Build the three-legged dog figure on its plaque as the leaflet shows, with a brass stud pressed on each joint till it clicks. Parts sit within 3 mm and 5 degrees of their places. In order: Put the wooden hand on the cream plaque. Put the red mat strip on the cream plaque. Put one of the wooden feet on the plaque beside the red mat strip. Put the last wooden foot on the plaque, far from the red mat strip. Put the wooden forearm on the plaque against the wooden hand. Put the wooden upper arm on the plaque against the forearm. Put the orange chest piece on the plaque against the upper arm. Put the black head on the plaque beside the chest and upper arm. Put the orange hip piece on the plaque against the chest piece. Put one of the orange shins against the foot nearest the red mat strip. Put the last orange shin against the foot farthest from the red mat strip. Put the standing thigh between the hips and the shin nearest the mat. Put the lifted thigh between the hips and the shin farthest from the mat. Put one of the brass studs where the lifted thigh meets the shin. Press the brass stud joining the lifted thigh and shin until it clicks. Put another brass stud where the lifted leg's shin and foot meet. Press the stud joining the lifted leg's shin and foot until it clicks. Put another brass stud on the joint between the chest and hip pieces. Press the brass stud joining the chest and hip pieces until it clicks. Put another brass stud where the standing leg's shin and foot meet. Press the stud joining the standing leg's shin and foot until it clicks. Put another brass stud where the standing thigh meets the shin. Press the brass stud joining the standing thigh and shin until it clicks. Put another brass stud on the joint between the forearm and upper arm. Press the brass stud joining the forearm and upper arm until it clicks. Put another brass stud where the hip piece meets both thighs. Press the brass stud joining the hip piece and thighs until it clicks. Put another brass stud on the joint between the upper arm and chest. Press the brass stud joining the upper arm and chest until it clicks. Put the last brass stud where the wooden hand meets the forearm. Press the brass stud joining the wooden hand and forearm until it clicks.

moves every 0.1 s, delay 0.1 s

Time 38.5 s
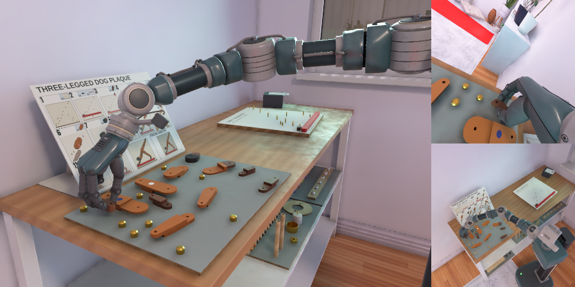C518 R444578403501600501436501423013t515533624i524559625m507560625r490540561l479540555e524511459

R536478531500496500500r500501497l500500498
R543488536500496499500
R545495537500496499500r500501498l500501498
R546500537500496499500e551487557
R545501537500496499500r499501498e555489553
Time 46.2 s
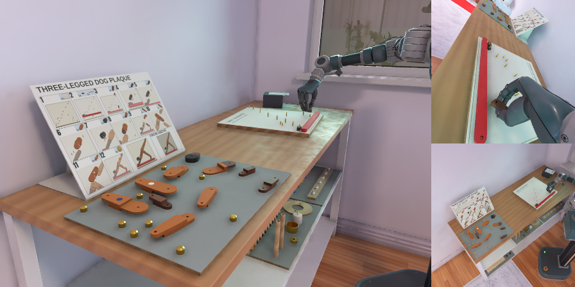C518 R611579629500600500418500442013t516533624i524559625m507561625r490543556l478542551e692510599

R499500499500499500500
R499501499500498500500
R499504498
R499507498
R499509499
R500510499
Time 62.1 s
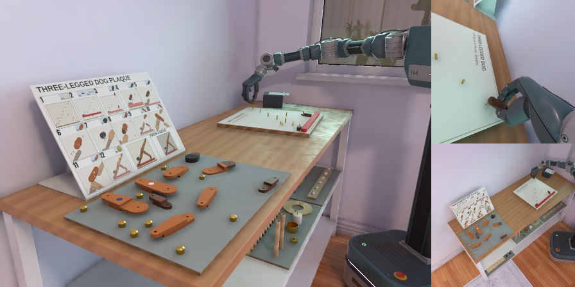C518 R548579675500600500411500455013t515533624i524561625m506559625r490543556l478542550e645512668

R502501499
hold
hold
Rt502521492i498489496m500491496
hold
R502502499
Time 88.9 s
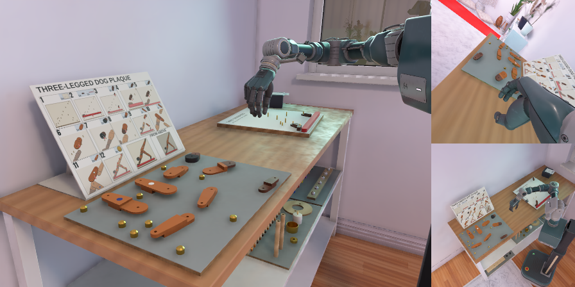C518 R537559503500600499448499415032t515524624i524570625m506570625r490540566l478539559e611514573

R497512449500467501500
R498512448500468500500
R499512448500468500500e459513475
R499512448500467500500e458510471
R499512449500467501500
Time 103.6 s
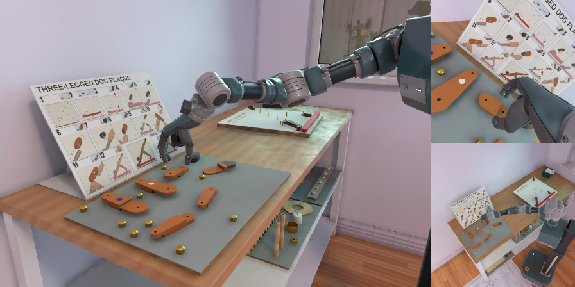C518 R473581460500600501409500542051t515514624i524580625m506580625r490540566l478539560e559538502

R499502499
hold
hold
R499503500
hold
R498503500
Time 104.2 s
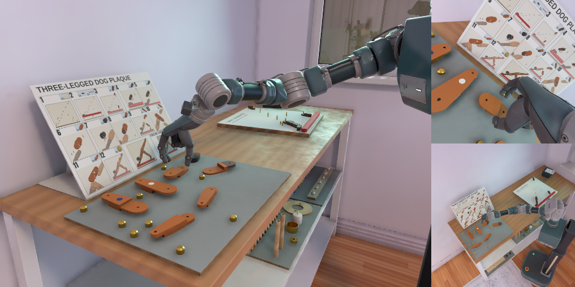C518 R473582461500600500409500542051t515514624i524580625m506580625r490540566l478539560e559539502

R498502499
hold
hold
R498508497
R497514496
R498518496
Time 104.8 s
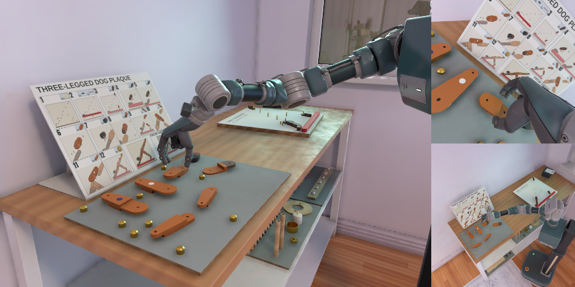C518 R473584460500600500409500542051t515514624i524580625m506580625r490540566l478539560e559540501

R498515498
R499510499500499500500
hold
hold
Rt500503500i500498500m500497500
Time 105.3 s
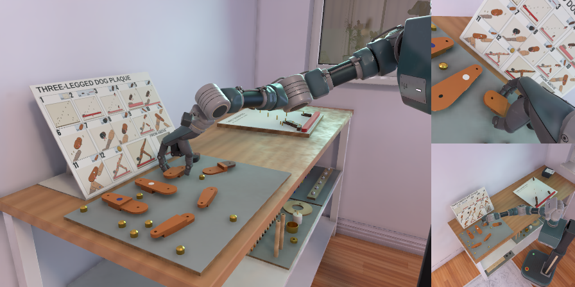C518 R473588460500600500409500541051t515514624i524580625m506580625r490540566l478539560e560541500

Rt500505500i500495500m500495500
Rt500505500
Rt500504500i500496500m500495500
Rt500504500i500496500m500495500
Ri500496500m500495500
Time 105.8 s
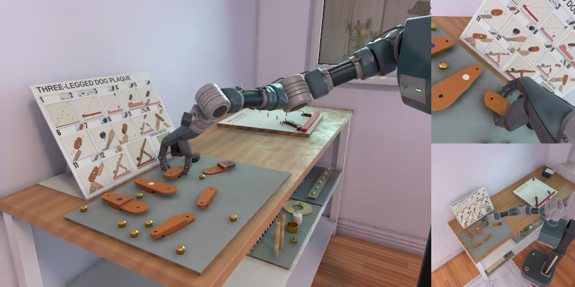C518 R473588460500600500409500541040t515519624i524574625m506574625r490540566l478539560e560541500

Rt500499500i500501500m501500500
Rt500508499i500497500m500496499r500500499l501500499
Rt501517497i499493499m500492498r500500497l501500497
Rt502524494i499489498m500489496
R498500500r500500497l501500497
R499490500t502523494i499488497m499487496r500500497l501500498
R501477502500499500500m499487496r500500497l500500498
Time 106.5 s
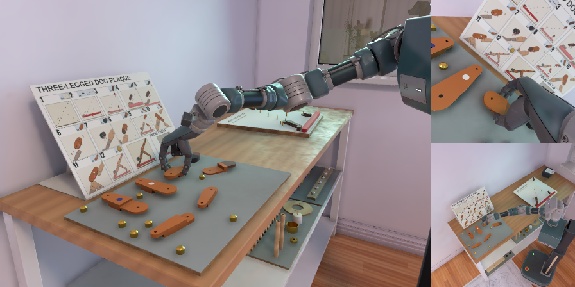C518 R473587460500600500409500542037t516521624i524573625m507573625r490540563l479539556e560541501

R509468513500497500500r500500497l500500498e502492532
R518468528500494500500e509495551
R528477544500492500500r500501497l500501498e519502565
R535488552500490500500e530507571
R539496556501490499500e538507571
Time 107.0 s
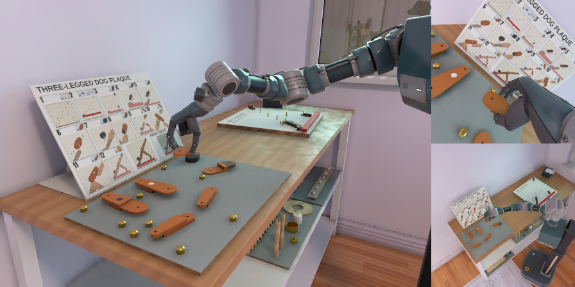C518 R482573473499600500406499533037t516521624i524572625m506572625r491540558l479540553e566540524

R540499556500490499500r499501498l500501498e543503568
R539502555500490499500e548500564
R539502556500490499500e554495561
R539502556500491499500t501523494r500502499l500501500e558490557
R539501556500491499500e562484553
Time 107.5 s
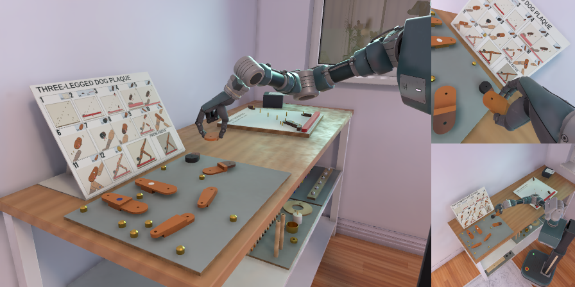C518 R502573501499600500401499517037t516521624i524572625m506572625r490542556l478541551e589539554

R539502555500490499500e565478548
R539501555500490500500e568471543
R539501555500491500500e569465537
R539501555500491499500
R538501555500490499500
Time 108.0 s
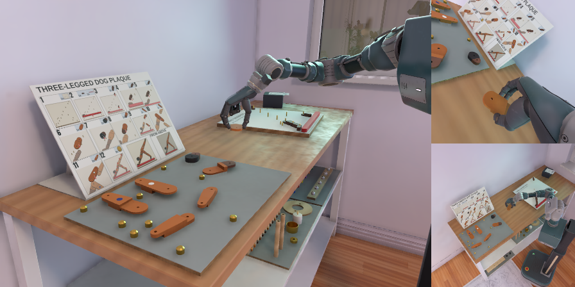C518 R523573530499600500400499500037t515521624i524572625m506572625r490543556l478542551e620525573

R538501555500490500500
R538501555500491500500
R538501555500491500500
R538502554500490499500
R539501555500490499500
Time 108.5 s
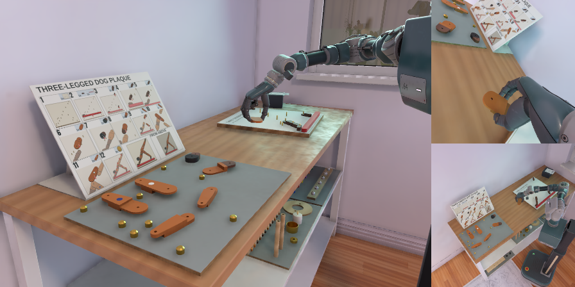C518 R543573558499600500401499483037t515521624i524572625m506572625r490543556l478542551e645502577

R538501554500491500500
R538501554500491500500
R538501554500490500500
R537502553500490500500
R534503548500491500500
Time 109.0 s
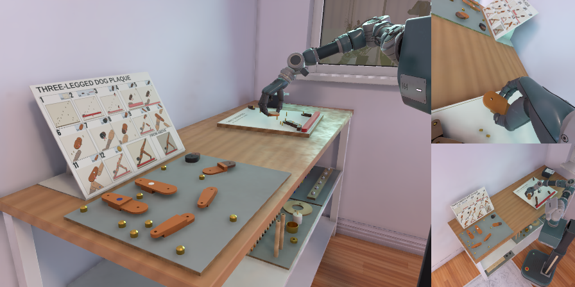C518 R564573587499600500405499468037t515521624i524572625m506572625r490543556l478542551e656492574

R529506540500492499500
R520510528500494499500
R511513515500496499500
R504509505
R500503501
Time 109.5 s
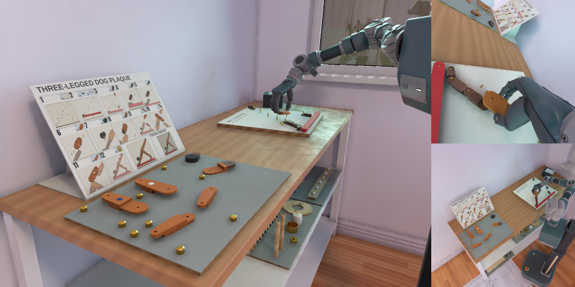C518 R576577603500600500409500458037t515521624i524572625m506572625r490543556l478542551e656495574

hold
hold
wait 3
R499499498
hold
hold
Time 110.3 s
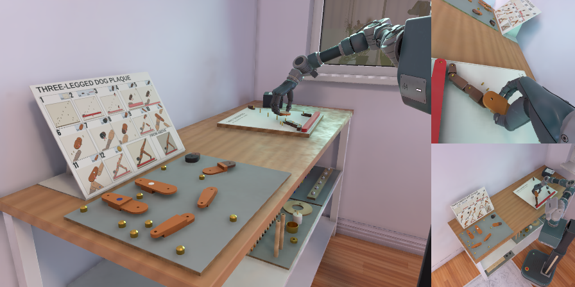C518 R576577604500600500409500458037t515521624i524572625m506572625r490543556l478542551e656495574

hold
R498504500
R497506501
R498506500
hold
R499500498
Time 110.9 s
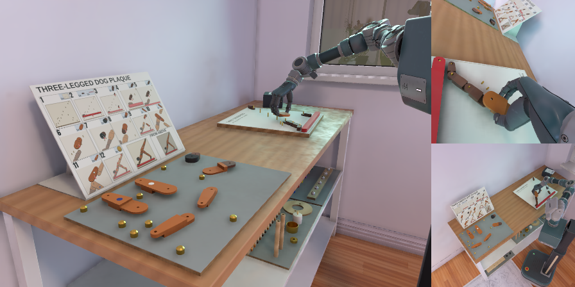C518 R575579604500600500409500458037t515521624i524572625m506572625r490543556l478542551e655495574

hold
hold
hold
R499501499
R499501499500501500500
R499503499
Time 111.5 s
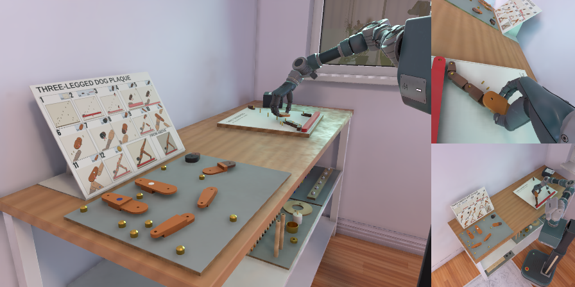C518 R575579604500600500409500459037t515521624i524572625m506572625r490543556l478542551e655495574

R499504499
R498505499
R498504499
hold
R499501498
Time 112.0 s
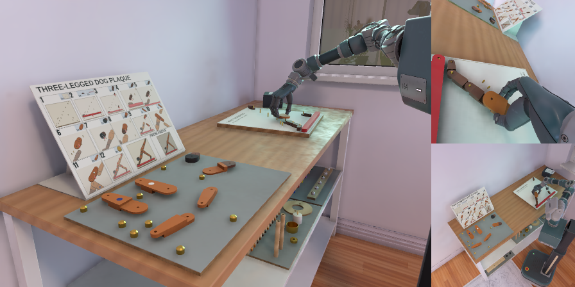C518 R575581604500600500409500459037t515521624i524572625m506572625r490543556l478542551e655496575

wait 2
R499500499
hold
R499501499
R499504498
R499508498
R499510499
R498510499
